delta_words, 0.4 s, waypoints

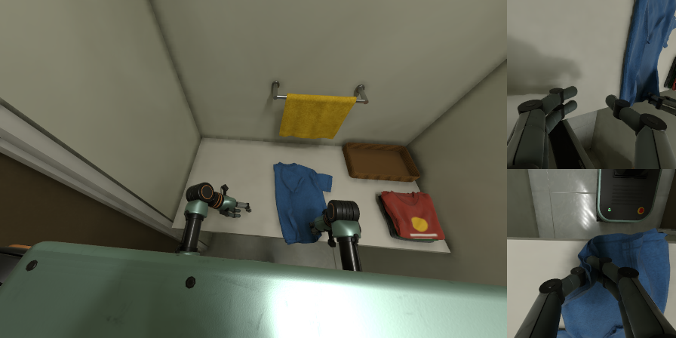R 271 740 171, 0 100 0, -100 0 1, 0, tips 0 -5 146, 12 2 147, -12 6 148. L -46 718 245, 58 82 2, 82 -58 3, 41, tips 0 29 145, 12 -28 147, -12 -29 146. Base. Head 5 57. Camera 790, 0 84 54, 100 0 0

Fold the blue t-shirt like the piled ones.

R left 1 down 2t500531480i500477486m500473485 L right 0 close 1t500500500i500500500m500500500 B500500500
